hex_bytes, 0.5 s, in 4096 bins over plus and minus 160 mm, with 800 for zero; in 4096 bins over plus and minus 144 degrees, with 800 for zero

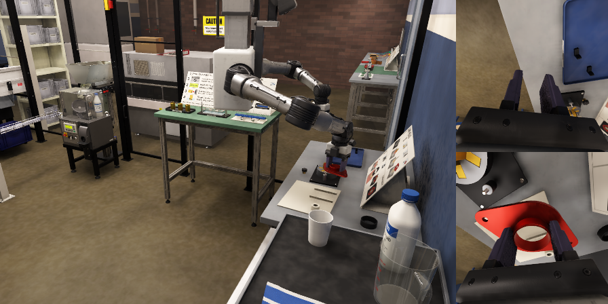R 483 622 1335, -4 100 -6, 73 -1 -68, 53. L 529 567 1841, 0 100 -1, 69 -1 -72, 30. Camera 746, 0 39 92, 100 -1 0

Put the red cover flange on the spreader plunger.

C4148070081182B9C08B6800800800800800800AE1
